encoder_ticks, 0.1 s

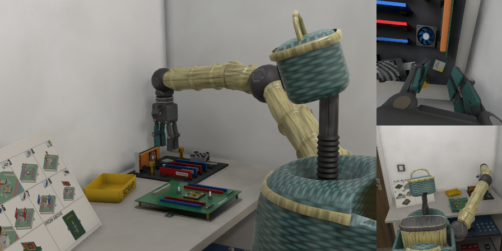R joints 128 34 19 48 -36 -83 87, 904 -615 75, 0 0 -100, 99 -14 0, 51. Torso joints 403. Base. Camera -400 1155 642, 55 -81 -22, -83 -56 -3
3502,2438,2261,2590,1641,1107,3044,51,403,0,0,2048

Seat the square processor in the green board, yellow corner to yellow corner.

3495,2438,2257,2595,1646,1119,3077,51,404,0,0,2048
